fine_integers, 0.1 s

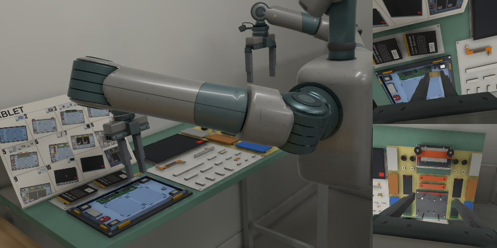R 512 -511 201, 0 0 -100, -25 -97 0, 128. L 592 198 49, -12 0 -99, -24 -97 3, 35. Base. Camera -238 1055 548, 57 -77 -29, -82 -57 -8
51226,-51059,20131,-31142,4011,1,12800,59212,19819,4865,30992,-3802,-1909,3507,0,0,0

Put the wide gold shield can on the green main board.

51245,-51059,20120,-31159,4011,6,12800,60766,26273,4694,30947,-3135,-903,2378,-2,6,3
